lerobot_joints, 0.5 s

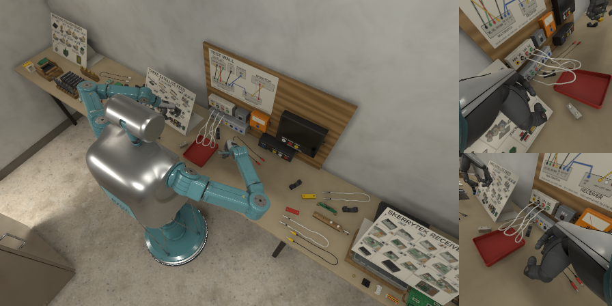R joints 51 71 -62 126 74 -43 34, 390 -183 194, -19 38 -90, 90 43 -1, 11, tips 18 29 107, 17 66 108, 7 43 74. L joints 82 71 -93 124 72 -41 35, 415 205 199, -13 -23 -97, -88 47 1, 10, tips 18 -29 106, 17 -66 108, 7 -43 74. Torso joints 366. Base. Camera -244 -643 1418, 45 30 -84, 56 -83 1
{"right_j1.pos": 51.3, "right_j2.pos": 71.0, "right_j3.pos": -62.3, "right_j4.pos": 126.1, "right_j5.pos": 74.2, "right_j6.pos": -43.1, "right_j7.pos": 34.1, "right_grip.pos": 11, "right_thumb_x.pos": 17.7, "right_thumb_y.pos": 28.6, "right_thumb_z.pos": 106.8, "right_index_x.pos": 17.5, "right_index_y.pos": 65.6, "right_index_z.pos": 108.1, "right_middle_x.pos": 6.7, "right_middle_y.pos": 43.0, "right_middle_z.pos": 73.5, "left_j1.pos": 82.5, "left_j2.pos": 71.2, "left_j3.pos": -93.2, "left_j4.pos": 124.2, "left_j5.pos": 71.6, "left_j6.pos": -41.2, "left_j7.pos": 34.7, "left_grip.pos": 11, "left_thumb_x.pos": 17.7, "left_thumb_y.pos": -29.3, "left_thumb_z.pos": 106.0, "left_index_x.pos": 17.5, "left_index_y.pos": -65.6, "left_index_z.pos": 107.9, "left_middle_x.pos": 6.5, "left_middle_y.pos": -43.4, "left_middle_z.pos": 74.3, "t1.pos": 365.8, "forward.pos": 0.0, "left.pos": 0.0, "turn_left.pos": 0.0}

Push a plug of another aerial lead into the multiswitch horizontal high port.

{"right_j1.pos": 51.3, "right_j2.pos": 70.9, "right_j3.pos": -62.3, "right_j4.pos": 126.2, "right_j5.pos": 74.1, "right_j6.pos": -43.2, "right_j7.pos": 34.2, "right_grip.pos": 11, "right_thumb_x.pos": 17.3, "right_thumb_y.pos": 28.6, "right_thumb_z.pos": 106.4, "right_index_x.pos": 17.4, "right_index_y.pos": 65.3, "right_index_z.pos": 108.3, "right_middle_x.pos": 6.7, "right_middle_y.pos": 43.6, "right_middle_z.pos": 73.3, "left_j1.pos": 82.4, "left_j2.pos": 71.2, "left_j3.pos": -93.2, "left_j4.pos": 124.1, "left_j5.pos": 71.7, "left_j6.pos": -41.1, "left_j7.pos": 34.6, "left_grip.pos": 11, "left_thumb_x.pos": 17.6, "left_thumb_y.pos": -29.0, "left_thumb_z.pos": 106.5, "left_index_x.pos": 17.4, "left_index_y.pos": -65.2, "left_index_z.pos": 107.6, "left_middle_x.pos": 6.5, "left_middle_y.pos": -43.5, "left_middle_z.pos": 74.5, "t1.pos": 365.8, "forward.pos": -11.4, "left.pos": 157.1, "turn_left.pos": -0.1}
